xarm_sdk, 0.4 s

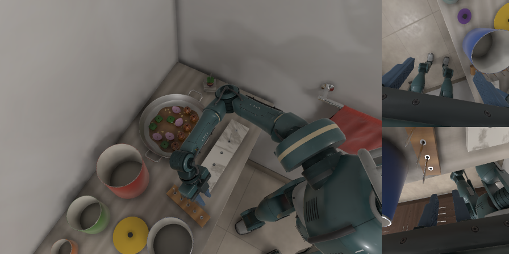R 341 -249 144, -18 47 -86, -86 -50 -9, 26. L 480 -11 302, 0 0 -100, 0 -100 0, 110. Base. Camera 474 -89 1083, -20 -41 -89, -91 42 1
right.set_servo_cartesian([340.8, -248.7, 143.9, -174.2, 29.7, -57.3])
right.set_gripper_position(203)
left.set_servo_cartesian([480.5, -11.3, 301.9, -179.9, 0.0, 0.1])
left.set_gripper_position(850)
base.move(0.0, 0.0, 0.0)

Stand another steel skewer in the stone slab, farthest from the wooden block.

right.set_servo_cartesian([362.7, -240.0, 155.4, -177.5, 28.4, -67.3])
left.set_servo_cartesian([480.4, -11.5, 302.4, -180.0, 0.0, 0.1])
base.move(0.1, 0.3, 0.0)
